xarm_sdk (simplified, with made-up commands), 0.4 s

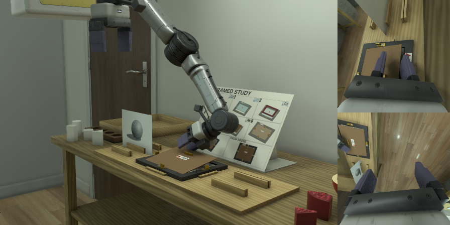R 505 -73 1150, 1 3 -100, 39 -92 -2, 94. L 371 284 814, -77 -33 -55, -1 86 -50, 36. Base. Camera 1354 -549 1140, -78 60 -16, 61 79 0
right.set_servo_cartesian([505.5, -73.3, 1149.8, -178.9, -1.1, 22.7])
right.set_gripper_position(850)
left.set_servo_cartesian([370.7, 283.8, 814.0, -137.7, -41.7, 149.4])
left.set_gripper_position(326)
base.move(0.0, 0.0, 0.0)

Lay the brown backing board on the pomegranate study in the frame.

right.set_servo_cartesian([505.5, -73.1, 1149.8, -178.9, -1.1, 22.7])
left.set_servo_cartesian([370.9, 295.4, 809.8, -138.0, -41.6, 149.5])
base.move(-0.1, -0.2, 0.0)
